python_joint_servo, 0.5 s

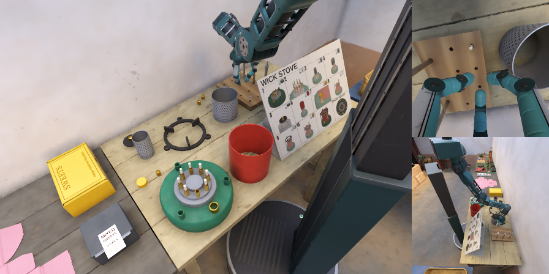R joints 50 29 60 -37 -103 -73, 311 -371 126, 1 1 -100, 95 32 1, 24, tips 0 -20 153, 17 10 152, -18 10 152. Torso joints 842. Base. Camera 85 491 707, 31 -62 -72, -93 -36 -9
arm.servo_j([0.868, 0.512, 1.046, -0.651, -1.799, -1.275])
arm.gripper.move(0.024)
arm.move_thumb(0.000, -0.020, 0.153)
arm.move_index(0.017, 0.010, 0.152)
arm.move_middle(-0.018, 0.010, 0.152)
torso.move(0.842)
base.move(0.000, 0.000, 0.000)

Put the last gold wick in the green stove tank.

arm.servo_j([0.930, 0.408, 1.085, -0.645, -1.753, -1.225])
arm.move_thumb(0.000, -0.019, 0.152)
arm.move_middle(-0.019, 0.010, 0.152)
